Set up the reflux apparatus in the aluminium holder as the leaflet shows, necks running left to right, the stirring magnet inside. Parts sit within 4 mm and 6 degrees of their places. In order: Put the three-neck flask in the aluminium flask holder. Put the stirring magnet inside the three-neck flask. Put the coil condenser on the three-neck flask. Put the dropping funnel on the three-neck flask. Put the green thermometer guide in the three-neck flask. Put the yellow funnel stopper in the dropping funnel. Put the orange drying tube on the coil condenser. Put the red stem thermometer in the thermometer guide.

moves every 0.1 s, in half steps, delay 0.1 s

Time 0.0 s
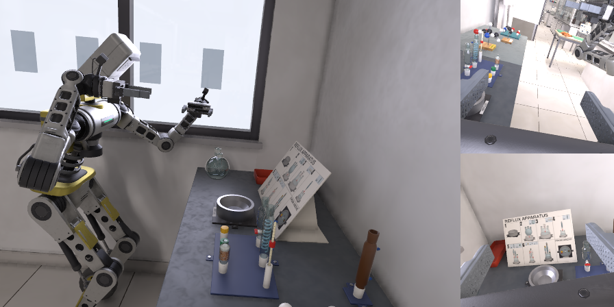C516 R444523492598507520520499402110e388573434 L470553596496507400400495503110e426604641

hold
B500500497
B500500490
B501500481
B502500471
L500500497 B502500462
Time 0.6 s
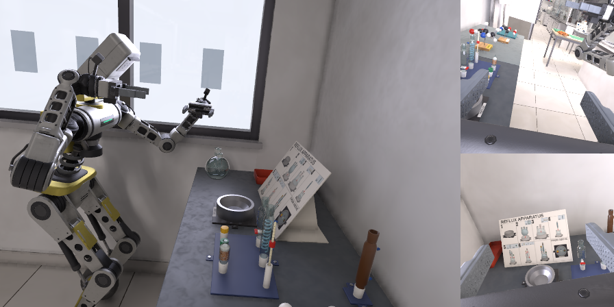C516 R440523487599507515515499401110e381573432 L472553590491507401401495509110e431604637

R499500498 B502500453
B503500445
B504500438
B504500432
R499500498 B504499427
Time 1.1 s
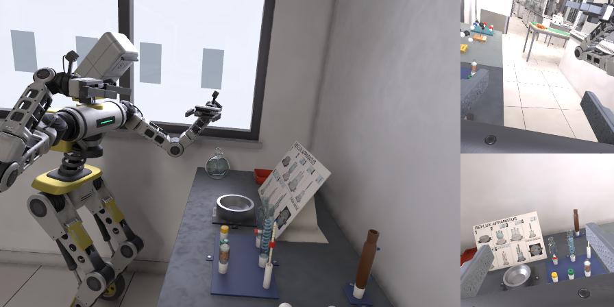C516 R425523471600507494494499400110e355574429 L477553564470507405405495530110e447604619

L499500498 B504499423
B504500421
B504500419
B504500419
B504500419
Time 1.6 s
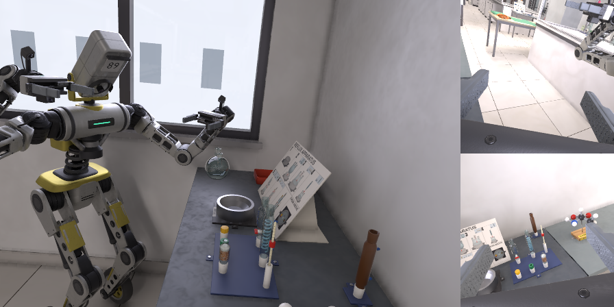C516 R397523454593507465465499406110e319574435 L475553527443507418418495556110e462604589

B504500421
B504499425
B504499429
B503500434
B503500441
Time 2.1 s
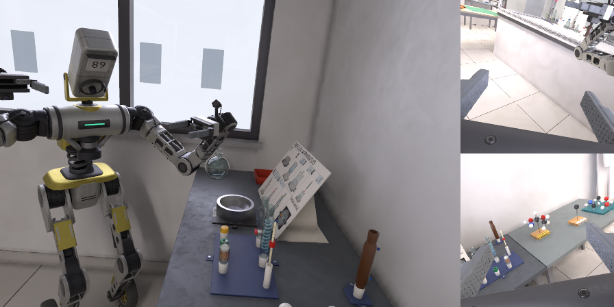C516 R368523446580507441440499420110e288574449 L463553495423507437436495577110e468604558

L501500502 B503500449
R502500499 B502500456
B502500465
B501500474
L503500500 B501500484
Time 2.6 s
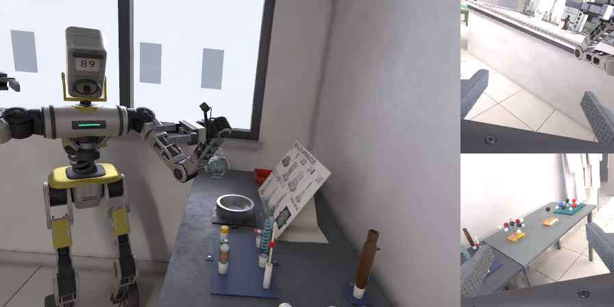C516 R352523445570507429429499430110e273574460 L453553479414507449449495586110e468604541

R503500500 L502500503
hold
hold
hold
hold
B503500500
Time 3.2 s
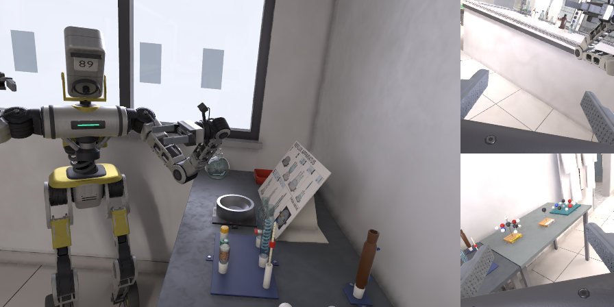C516 R351523445569507428428499430110e272573461 L453553479414507450449495586110e468604540

B513500500
B527500500
B540500500
B550500500
B558500500
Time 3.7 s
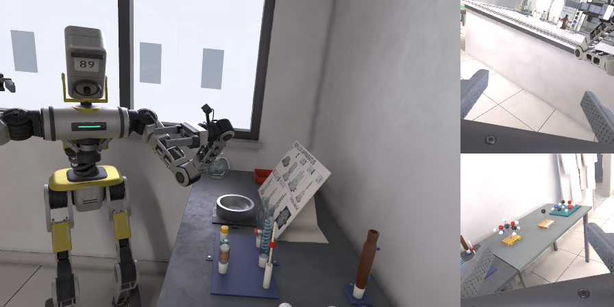C516 R358523434569507428428499430110e280573447 L459553468414507450449495586110e475604526

B562500501
B562500501
B558500500
B551500500
B541500500
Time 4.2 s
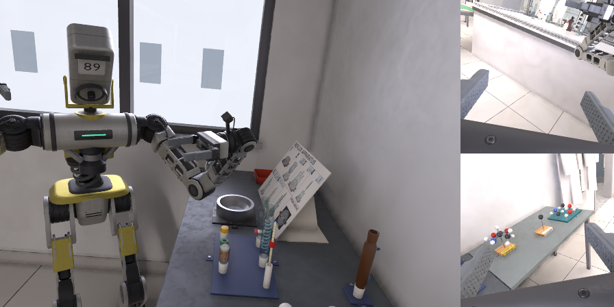C516 R374523406569507428428499430110e296573420 L475553440414507450449495586110e491604499

B529500500
B516500500
B504500503
B499500509
B499500518
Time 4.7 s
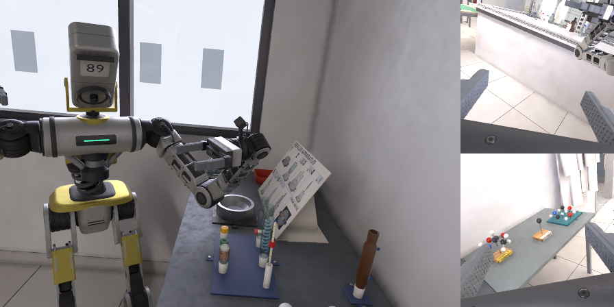C516 R380523396570507429429499430110e301573412 L481553431414507449449495586110e496604493

B500500528
L503502500 B500500538
R501500502 B501500547
R503500500 B501500555
B501500561
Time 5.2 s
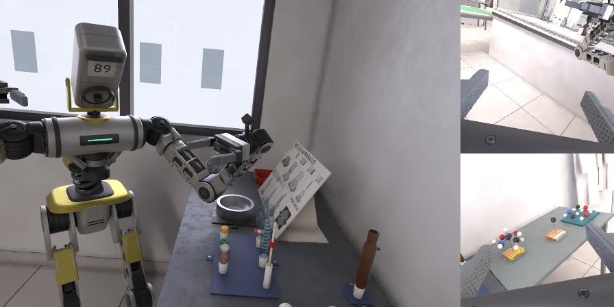C516 R395523397579507439439499421110e317573400 L491553444422507438438495578110e497604509

B500500567
B500500573
L501500502 B500500577
B500500579
B500500581
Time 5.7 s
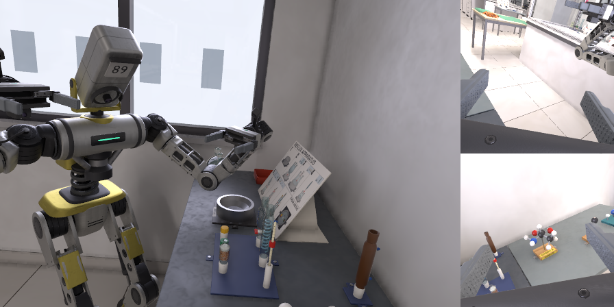C516 R425523402592507462462499408110e349573384 L504553474441507420419495559110e492604539

B500500582
B500500580
B500500578
B500500575
B500500571
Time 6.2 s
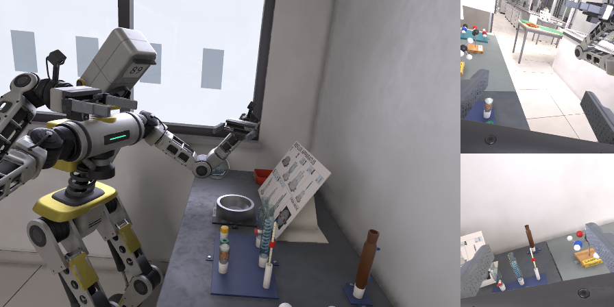C516 R455523417599507491491499400110e387573378 L509553509468507406405495532110e479604568

B500500564
B500500558
B500500551
B500500543
L500500497 B500500533
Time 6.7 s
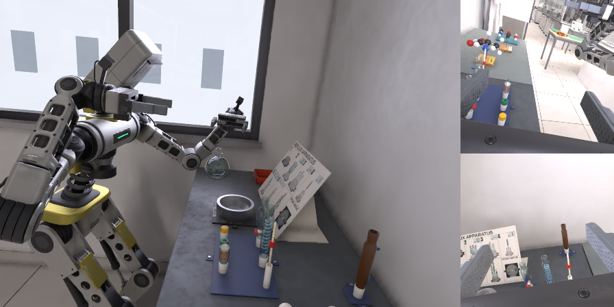C516 R473523434599507513513499401110e414573380 L506553536489507401401495510110e465604585

R499500498 B500500524
B500500514
R499500498 L500498497
hold
L499500498
